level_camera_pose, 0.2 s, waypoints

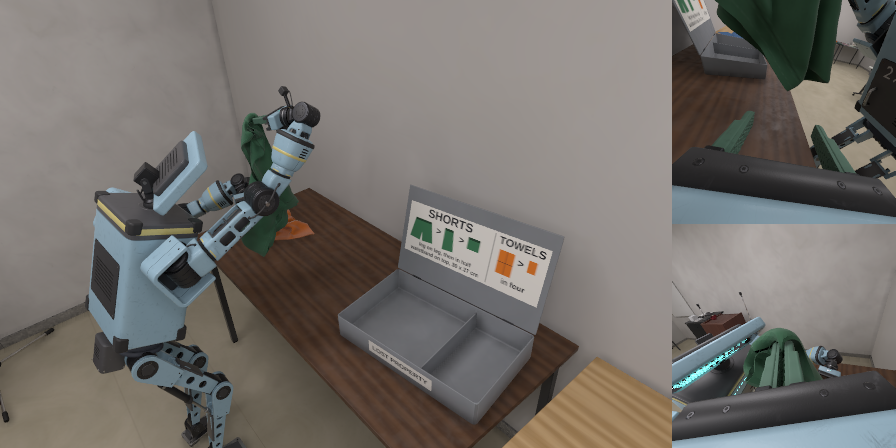R -321 527 1555, -86 17 48, 48 -2 88, 5. L -459 1016 1759, 38 31 -87, -91 -1 -41, 80. Base. Camera 1267, -5 53 85, 100 9 0
R420632639414517548548498588005 L385754690538531413409499459080 B500500500

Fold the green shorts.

R420632639414517548548498588000
